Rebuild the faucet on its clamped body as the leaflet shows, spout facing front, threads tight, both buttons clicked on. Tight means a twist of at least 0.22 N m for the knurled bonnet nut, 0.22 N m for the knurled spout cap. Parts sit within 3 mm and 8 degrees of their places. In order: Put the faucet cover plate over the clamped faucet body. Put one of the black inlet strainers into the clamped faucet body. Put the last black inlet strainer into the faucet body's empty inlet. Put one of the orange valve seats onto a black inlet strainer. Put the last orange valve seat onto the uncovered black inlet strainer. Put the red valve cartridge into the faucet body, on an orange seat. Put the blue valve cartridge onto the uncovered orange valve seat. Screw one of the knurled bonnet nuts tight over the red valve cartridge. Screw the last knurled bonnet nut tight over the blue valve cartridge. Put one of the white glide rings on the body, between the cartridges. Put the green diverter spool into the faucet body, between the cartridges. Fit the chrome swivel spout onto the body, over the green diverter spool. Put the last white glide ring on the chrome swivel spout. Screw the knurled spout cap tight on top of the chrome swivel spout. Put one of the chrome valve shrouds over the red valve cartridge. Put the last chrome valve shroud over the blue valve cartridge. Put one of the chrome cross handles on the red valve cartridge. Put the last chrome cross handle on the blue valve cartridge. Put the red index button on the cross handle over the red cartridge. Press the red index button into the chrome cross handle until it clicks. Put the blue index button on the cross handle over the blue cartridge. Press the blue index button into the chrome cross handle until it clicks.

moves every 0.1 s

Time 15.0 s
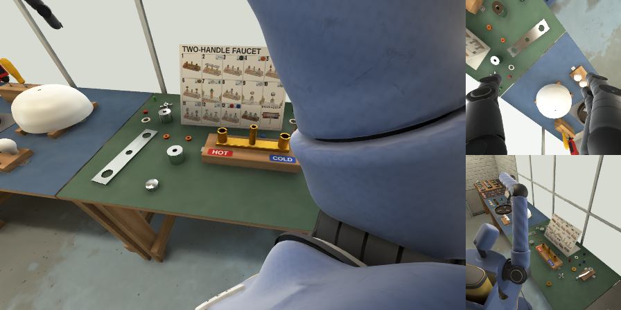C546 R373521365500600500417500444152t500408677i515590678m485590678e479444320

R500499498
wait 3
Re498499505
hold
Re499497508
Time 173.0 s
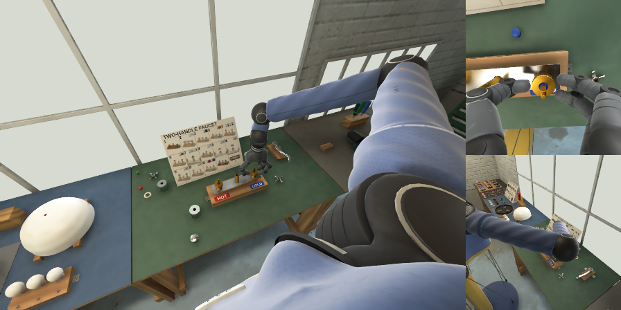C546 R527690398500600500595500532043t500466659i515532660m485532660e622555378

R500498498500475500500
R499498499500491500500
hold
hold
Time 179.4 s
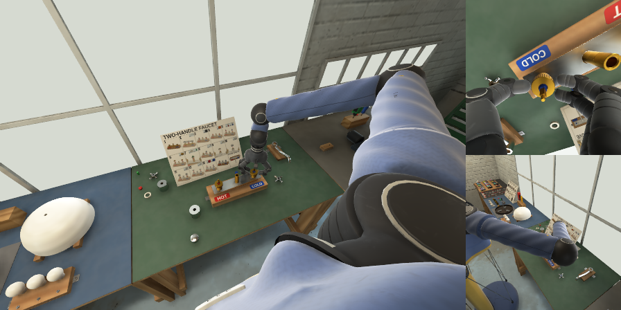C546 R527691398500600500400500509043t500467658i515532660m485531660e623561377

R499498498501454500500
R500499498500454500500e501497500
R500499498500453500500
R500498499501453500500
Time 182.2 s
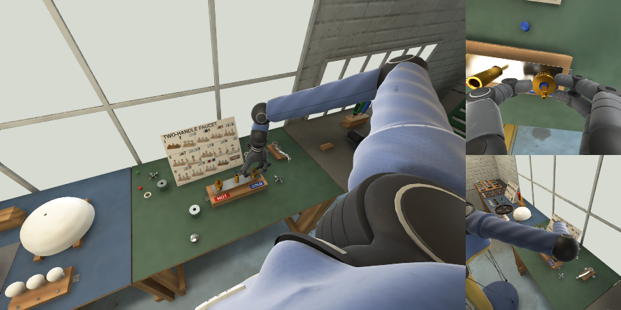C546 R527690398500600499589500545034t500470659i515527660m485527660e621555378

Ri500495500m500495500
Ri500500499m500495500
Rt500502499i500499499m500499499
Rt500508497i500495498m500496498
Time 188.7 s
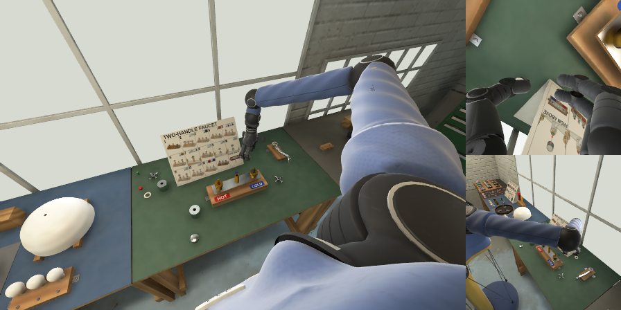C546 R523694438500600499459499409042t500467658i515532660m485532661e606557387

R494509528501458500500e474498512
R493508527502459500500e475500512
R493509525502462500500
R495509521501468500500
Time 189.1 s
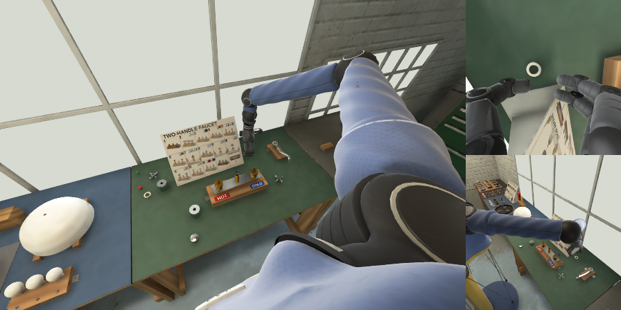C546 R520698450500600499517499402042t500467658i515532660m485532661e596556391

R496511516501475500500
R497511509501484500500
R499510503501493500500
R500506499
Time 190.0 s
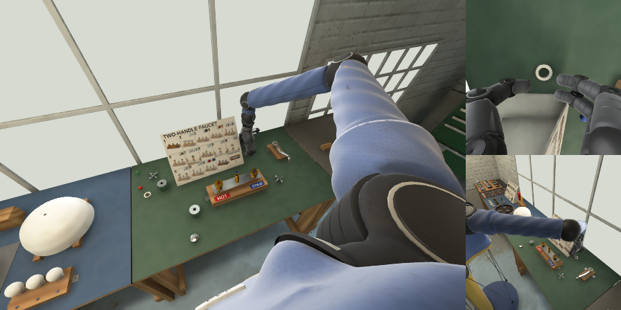C546 R519704454500600500537500407042t500467658i515532660m485532661e590558394

R509515502e494509502
R508517501e496510500
R504513499
R501506499
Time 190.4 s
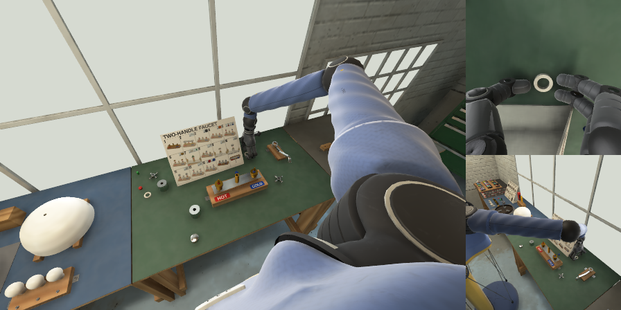C546 R522712455500600500537500407042t500467658i515532660m485532661e589561394

hold
hold
hold
Rt500505500i500496500m500495500
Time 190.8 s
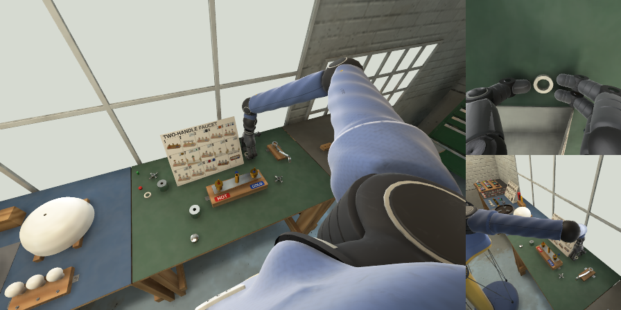C546 R522712455500600500537500407042t500467658i515532660m485532661e589561394

Rt500506500i500495500
Ri500495500m500494500
Rt500503500i500495500m500494500
Rt500502500i500495500m500494500
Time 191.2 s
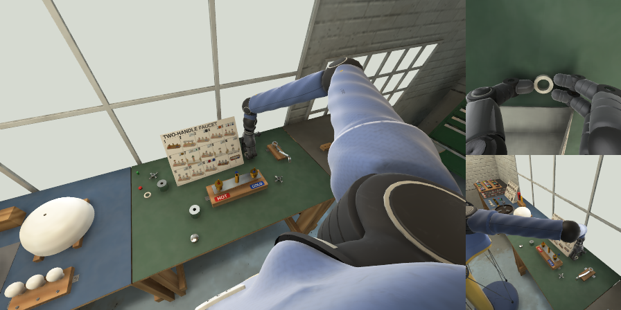C546 R522712455500600500537500407030t500473659i515526660m485525661e589561394

Rt500502500i500495500m500494500
Rt500503500i500495500m500494500
Rt500500501i500495500m500498500
Rt500499500i500499500
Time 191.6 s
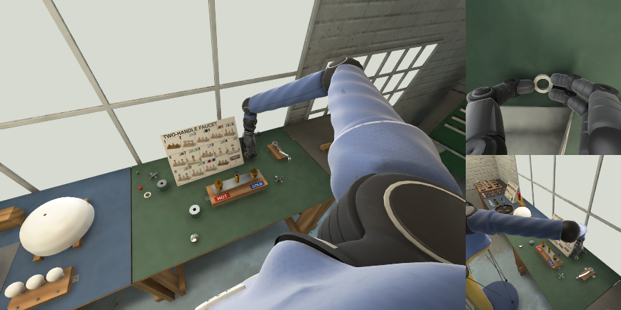C546 R522712455500600500537500407025t500474659i515521661m485521661e589561394

Rt500502498i500499499m500497498
Rt500504498i500498498
Rt500503499i500499499
R500496498t500504499i500498499m500496499
R500487497i500497499
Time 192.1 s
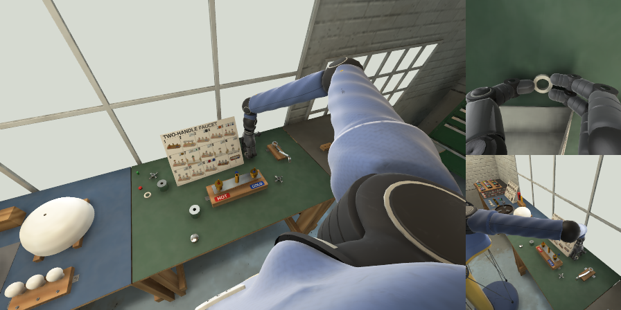C546 R522712455500600500537500407024t500474659i515521660m485520661e589561394

R501475496
R502460491m500496498
R503450484e521479493
R503444477e524476490
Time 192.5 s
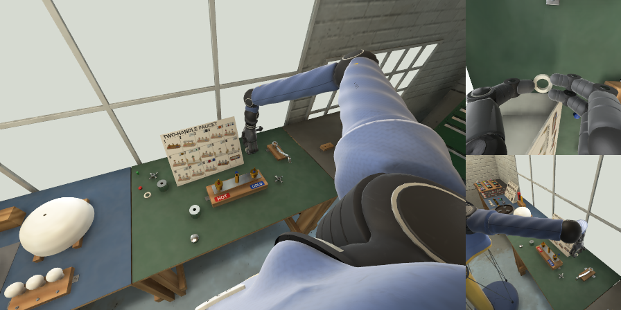C546 R523697451500600501537501407024t500474659i515521660m485520661e597554391

R500445469t500505498e523480489
R492455458m500496498e520485490
R484469448e513491493
R477480443e505496497
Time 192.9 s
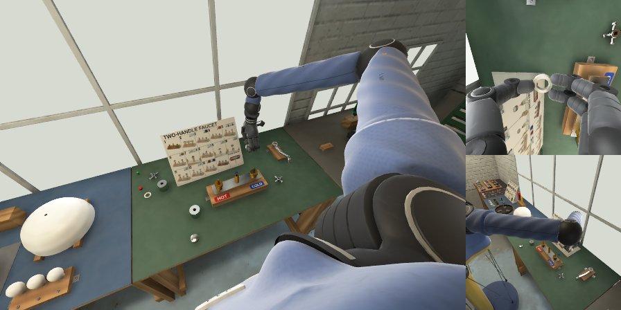C546 R520678435499600501537501407024t500474659i515521660m485520661e607547386

R474489440e500499500
R473494440e494500503
R472497440e491501505
R472500441e485501508
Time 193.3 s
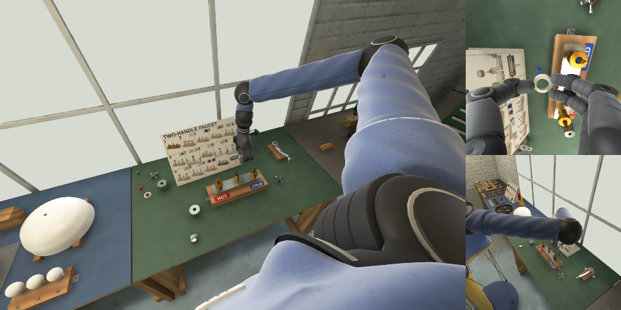C546 R509674409500600501537501407024t500474659i515521660m485520661e606545387

R474501444e482502509
R478503453e484502508
R483506463
R489507477
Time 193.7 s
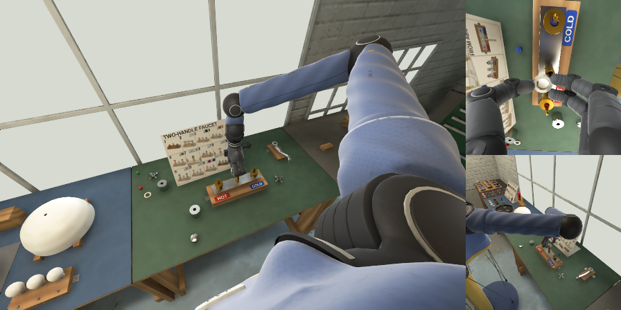C546 R500676389500600501537501407024t500474659i515521660m485520661e598546391

R495508488
R498505495
R499501497
hold
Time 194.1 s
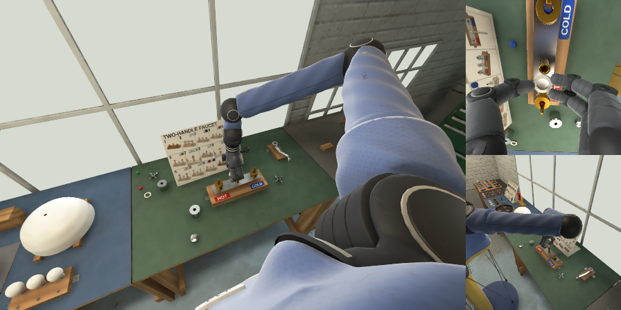C546 R498679386500600500537500407024t500474659i515521660m485520661e596548391

hold
hold
R507501501
R514503503
R515502503
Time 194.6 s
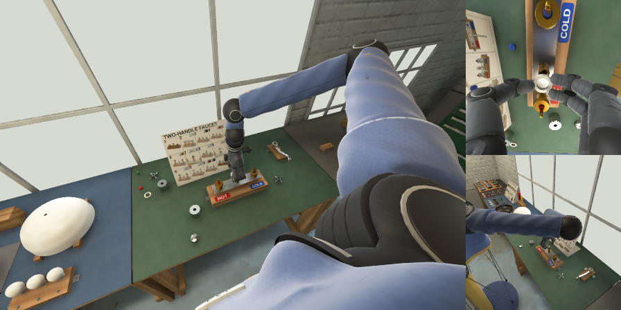C546 R502680387500600500537500407024t500474659i515521660m485520661e599549390

R511501501
R505503500
R500504499
R499506499
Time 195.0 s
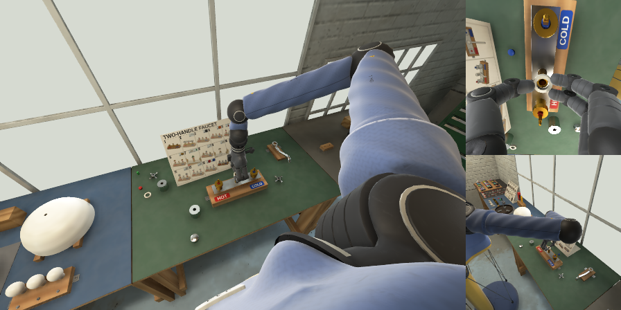C546 R504682388500600500537500407024t500474659i515521660m485520661e601550389

R500510499
R500516498e499506501
R500520498e496508502
R500520499e496509502
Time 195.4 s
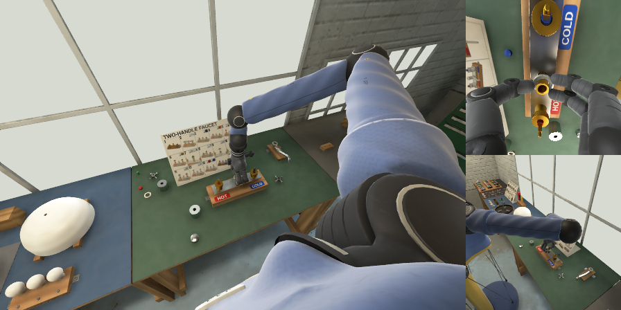C546 R504689388500600500537500407024t500474659i515521660m485520661e599552390

R499518499
R499514498
R500509498
R500503498
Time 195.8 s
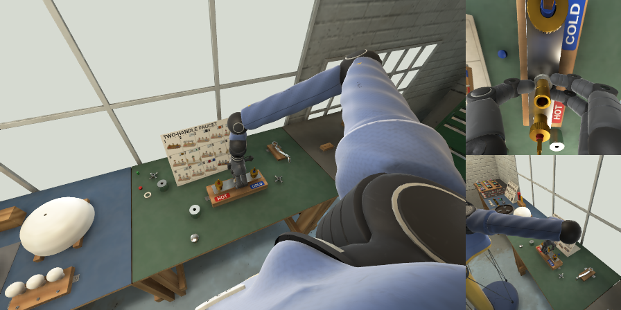C546 R504696388500600500537500407024t500474659i515521660m485520661e598555391

R500500498
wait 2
Rt500503498i500498499m500498499
Rt500499500i500499500m500499500
Rt500498500i500502500m500502500
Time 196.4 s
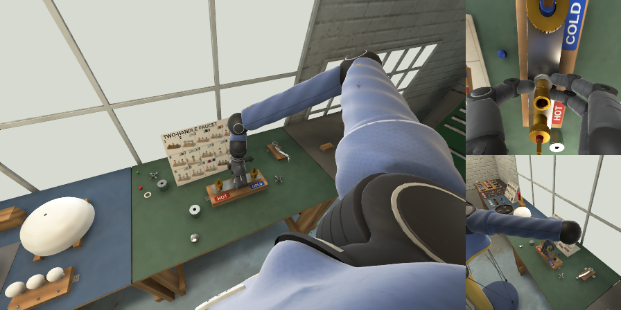C546 R504696388500600500537500407025t500473659i515521660m485520661e598556391

Rt500497500i500503500m500503500
Rt500494500i500508500m500509500
Rt500496500i500508500m500509500
hold
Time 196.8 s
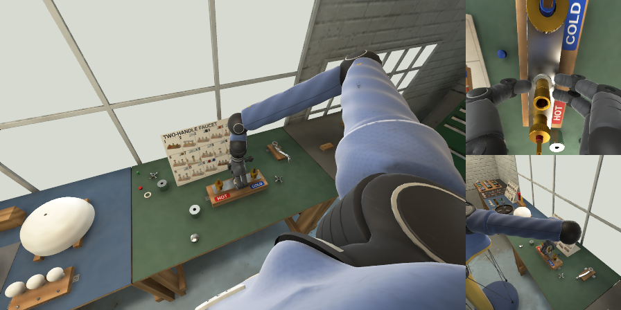C546 R504696388500600500537500407038t500468659i515528660m485528661e598556391

Rm500503499
Rt500501500
hold
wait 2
R500488499t500505500i500495500m500495500
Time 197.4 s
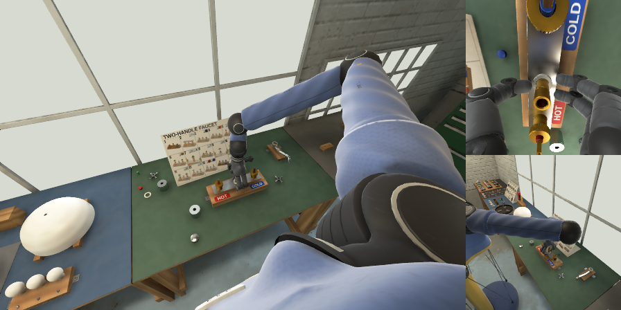C546 R504696388500600500537500407038t500469659i515530660m485530660e598555391

R498475499
R494460498t500504500i500495500m500495500
R487451497t500503500i500496500m500495500e499478500
R474454495e484477506
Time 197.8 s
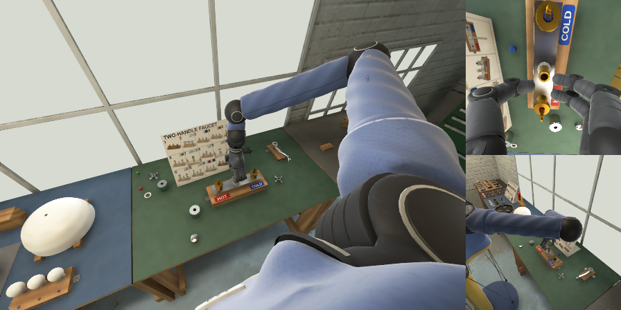C546 R500680388499600500537501407026t500475659i515524660m485523660e599550390

R461466495t500498500i500499500m500499500e468482512
R448485494t500500498i500497499m500498499e452492517
R439499494t500502500i500499500m500499500e439498519
R438509493t500502499i500499499e435504517
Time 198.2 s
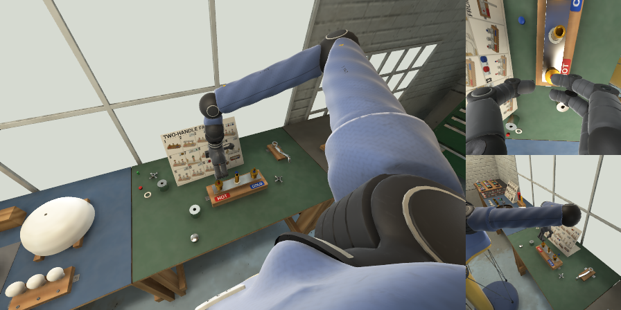C546 R477674386500600500537500407024t500475658i515522660m485522660e578544397

R438509492t500502500i500501500e438507513
R438510491e437510509
R437510492m500501500e437511506
R437509492e439509503
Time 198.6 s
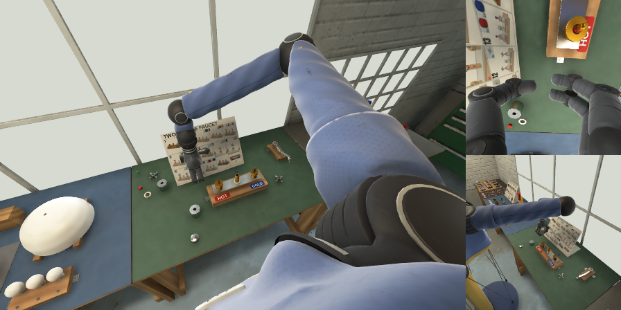C546 R450679383501600500537499407023t500477658i515522660m485522660e549547401

R437509493e441509500
R438511495e442512497
R438511499e443512494
R437510502
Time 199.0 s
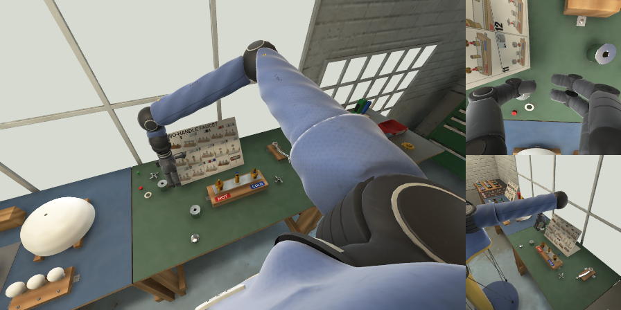C546 R422685382501600499537499407023t500477658i515522660m485523660e521551400

R438511506
R439510511
R441511516500499501500
R442511522
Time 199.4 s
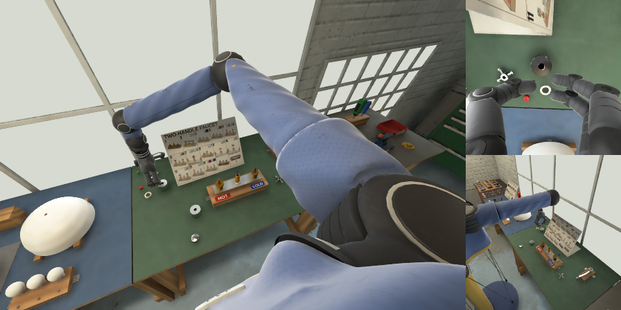C546 R396690387501600498538498407023t500477658i515522660m485523660e497557394

R444510527e447512477
R447510530
R450509532501500501500
R457509529
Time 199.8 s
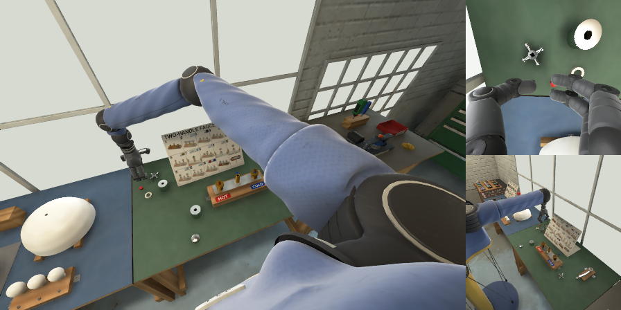C546 R373695400501600497538497407023t500477658i515522660m485523660e473563382

R464508526
R468508524
R473509520501500500500
R478511517e449528450
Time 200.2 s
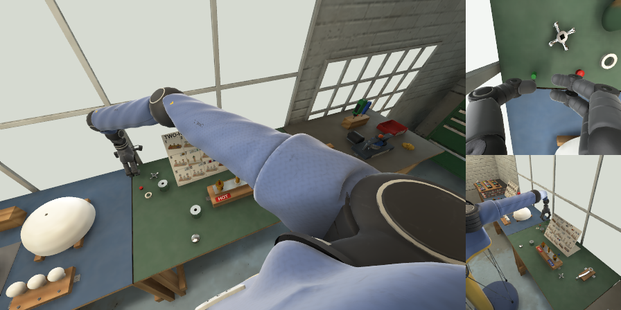C546 R359700409501600496537496407023t500477658i515522660m485523660e452572366

R484510513e459527454
R491508508e473527464
R498505503e485521477
Re493513488
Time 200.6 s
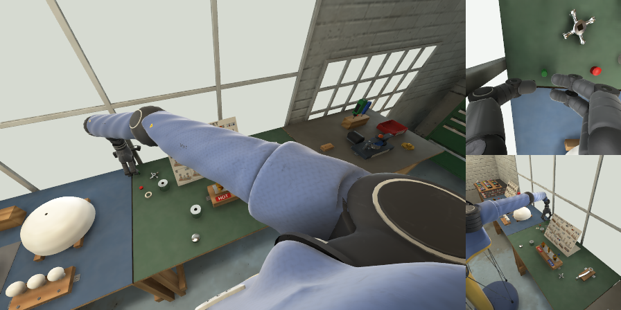C546 R355704413501600497538497407023t500477658i515522660m485523660e441580353

R503499499
hold
hold
hold
R506506496
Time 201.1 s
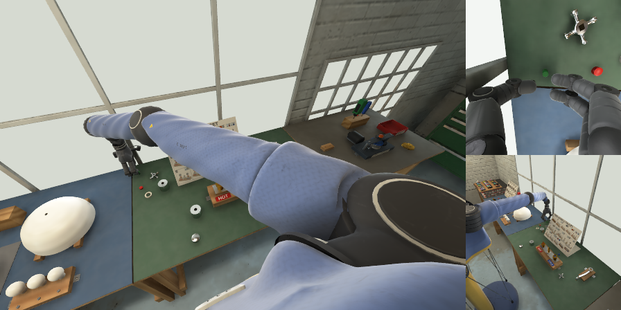C546 R355704413501600498538498407023t500477658i515522660m485523660e441580352

R509513495
R508517496
R504517497
R502515496
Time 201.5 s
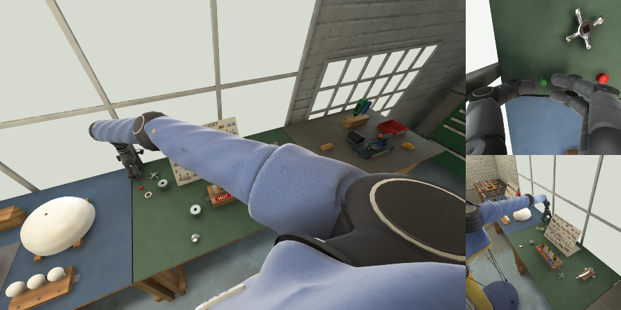C546 R357711413501600497538497407023t500477658i515522660m485523660e441586350

R502510496501501500500
R503505497
Rt500499501
Ri500500501
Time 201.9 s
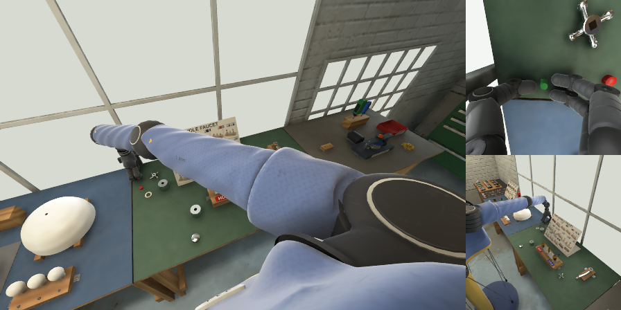C546 R356714414501600498537498407023t500477657i515522659m485522660e439589348

Rt500499502m500500501
R503501496t500503502i500496501m500496501
R503496496t500504501
R503491496i500495500m500495500
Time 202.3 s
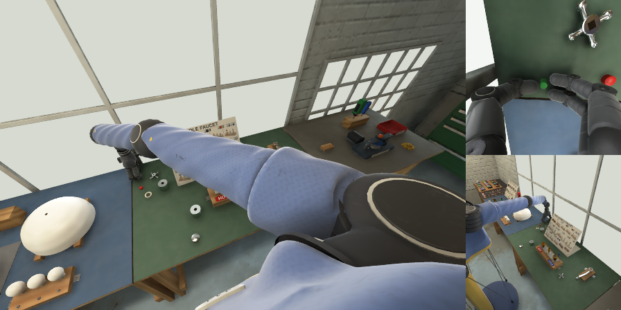C546 R357713413501600498537498407017t500480659i515519660m485519660e440589348

R503491497t500503500i500495500m500495500
Rt500503500i500495500m500495500
Rt500503500i500495500m500495500
Rt500504500i500495500m500495500
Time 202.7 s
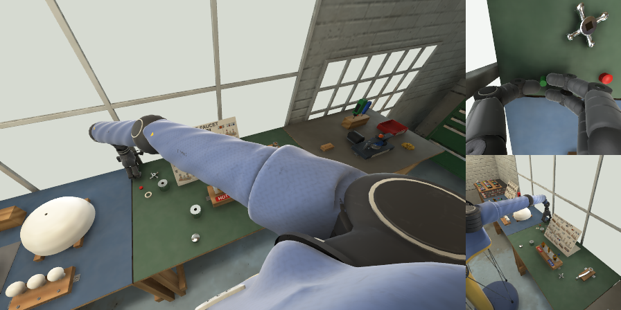C546 R356711413501600498537498407008t500483659i515514660m485513660e441586350

Rt500504500i500495500m500495500
Rt500499500i500499500m500495500
Rt500500499i500499499m500499499
Rt500502498i500497498m500500499
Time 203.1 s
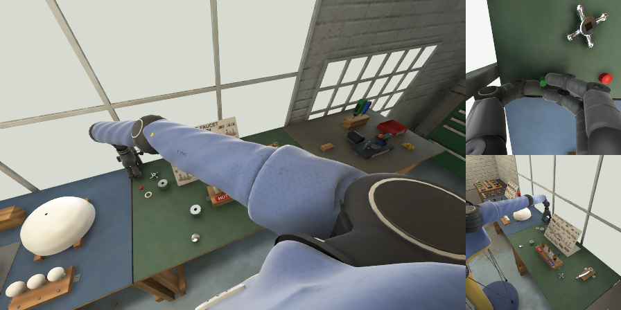C546 R357711413501600498537498407004t500484659i515512661m485509660e441586350

Rt500504498m500500499
R504497496m500499499
R508490495i500496499
R513482493
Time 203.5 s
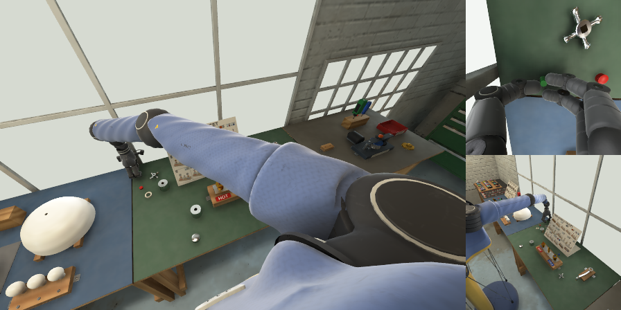C546 R358709412501600499537498407003t500485658i515512661m485509659e444583354

R520478490i500496498
R526480486
R527482485e536484531
R531482482e539486530
